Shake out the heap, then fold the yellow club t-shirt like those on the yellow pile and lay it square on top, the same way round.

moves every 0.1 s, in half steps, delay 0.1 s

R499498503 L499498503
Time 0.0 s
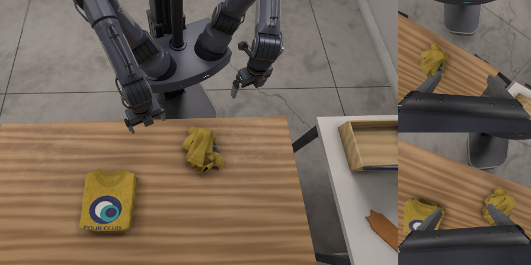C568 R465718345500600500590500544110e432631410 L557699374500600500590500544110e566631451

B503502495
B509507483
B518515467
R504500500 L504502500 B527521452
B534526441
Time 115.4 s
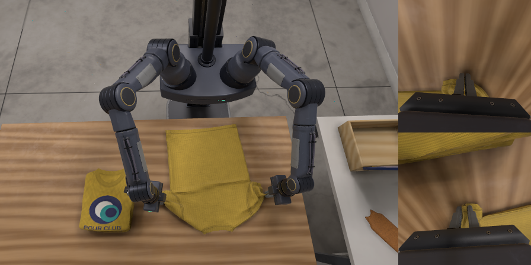C568 R476772282521598497513500599014e446679351 L590772287480598496505497400003e599673356

R498498501500500500517 L503498496
R498496501 L503496496
R498492501499500503510 L504498498
R498484501500502504500 L504498498
R497470504500502504500 L503498496
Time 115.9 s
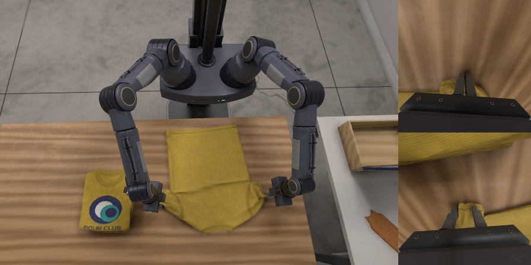C568 R476771282520598497513500599035e446679351 L591772286480598496505497400003e599674356

R496454505501502506500 L503498494
R496444505501502506503 L504498495
R498440505501504506500 L504498498
R500448509501506506500 L502496499
R507460512500510504500
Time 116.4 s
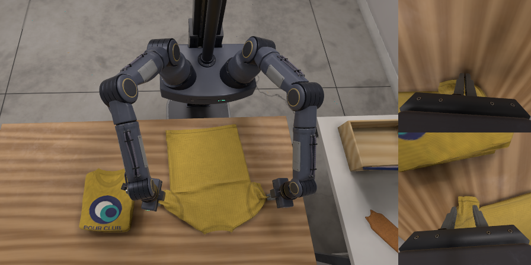C568 R475759282515599498516500599038e449671354 L592772284480598496505497400003e599675355

R516470521502514504500
R529470532502516504500
R542472543502518504500
R554474553502518504500
R563474561502518504500
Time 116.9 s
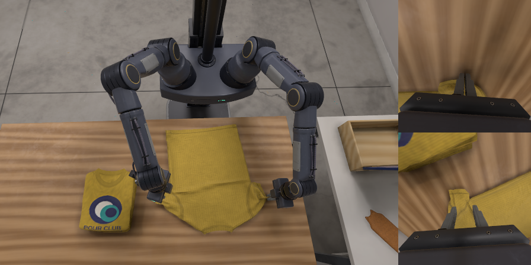C568 R482751290511599497530500596038e452662359 L592772284480598496505497400003e599675355

R570476566501516502500
R575478571501516502500
R577480574502516504500
R580482575502518504500
R581486577502518504500
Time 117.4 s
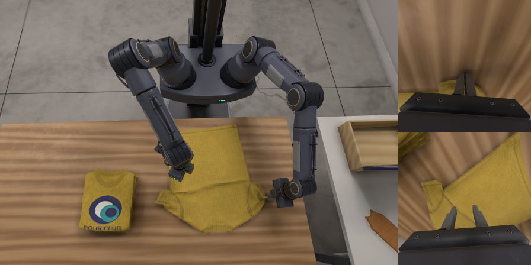C568 R501745308507600496544500590038e460649368 L592772284480598496505497400003e599675355

R580488575502518504500e535476518
R573492572502518504500
R569494567503518501500
R560498560503516501500
R558502560501518502500
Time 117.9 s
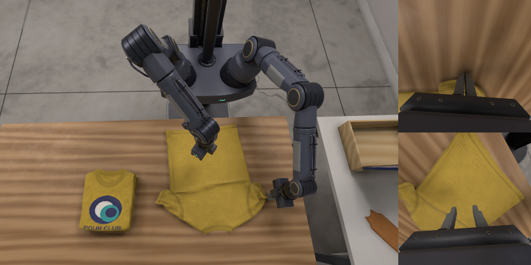C568 R521743327504600497558500581038e469642373 L592772284480598496505497400003e599675355

R555504559501518502500
R555506559503518501500
R554510557502518499500
R557514558502518499500
R554516557503518501500
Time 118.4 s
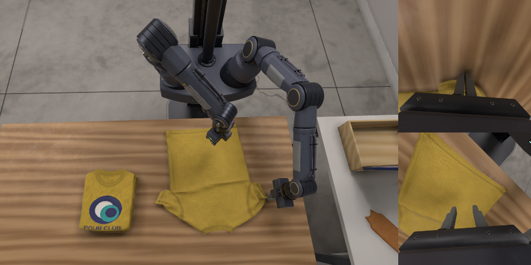C568 R536745342502600497571500571038e480640377 L592772284480598495505497400003e599675355

R554518557501518502500
R552522558501518502500
R552524558503518501500
R552528558503518501500
R550528555500518500500
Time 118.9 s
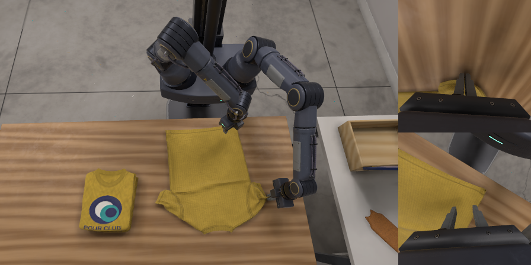C568 R550751357500600499582500557038e494640379 L592772284480598495505496400003e599675355

R548528551500516500500
R541526546503514501500
R526520531502510499500
R512510518
R505502509500502500500
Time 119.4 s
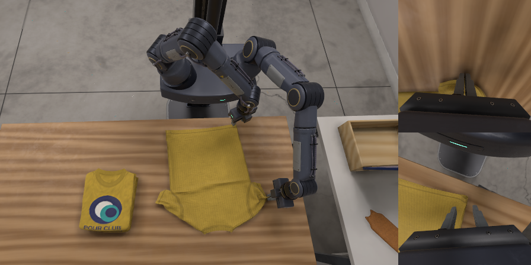C568 R561758368500600500588500547038e507643382 L592772284480598495505496400003e599675355

L498498501
hold
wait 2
R496500502
L496496502
R496498500
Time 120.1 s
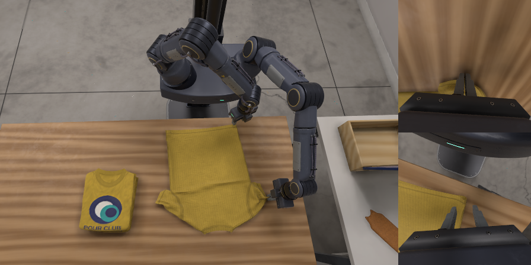C568 R561758368500600500589500547038e508643382 L592772284480598495505497400003e599676355

hold
hold
hold
R498508501500504500500
R496518497500508500500
R495532496500514500500
